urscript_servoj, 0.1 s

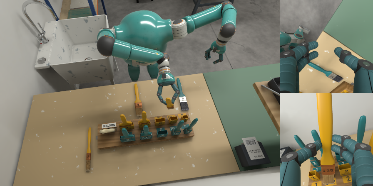R joints 150 32 -104 108 47 -87 -139, 586 62 289, 97 -3 -24, -8 -98 -20, 17, tips 0 -17 143, 12 18 146, -12 17 145. L joints 132 132 -87 133 112 -102 -119, 278 425 178, -1 0 -100, 85 52 -1, 33, tips 0 26 145, 12 -25 147, -12 -25 147. Torso joints 397. Base. Camera 906 -91 1010, -48 2 -88, 12 99 -5
servoj([2.6199, 0.5526, -1.8123, 1.8781, 0.8146, -1.5156, -2.4317]) # right
rq_move(220) # right
set_thumb([0.000, -0.017, 0.143]) # right
set_index([0.012, 0.018, 0.146]) # right
set_middle([-0.012, 0.017, 0.145]) # right
servoj([2.2972, 2.3068, -1.5206, 2.3200, 1.9574, -1.7830, -2.0722]) # left
rq_move(188) # left
set_thumb([0.000, 0.026, 0.145]) # left
set_index([0.012, -0.025, 0.147]) # left
set_middle([-0.012, -0.025, 0.147]) # left
set_torso([0.397])
set_base([0.000, 0.000, 0.0000])

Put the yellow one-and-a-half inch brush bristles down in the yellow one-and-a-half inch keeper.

servoj([2.6364, 0.4183, -1.9061, 1.7641, 0.7001, -1.5128, -2.5408]) # right
rq_move(250) # right
set_thumb([0.000, 0.001, 0.135]) # right
set_index([0.012, 0.002, 0.140]) # right
set_middle([-0.012, 0.004, 0.140]) # right
servoj([2.2979, 2.3066, -1.5201, 2.3200, 1.9586, -1.7828, -2.0714]) # left
set_middle([-0.012, -0.025, 0.146]) # left
set_base([0.000, 0.000, -0.0002])
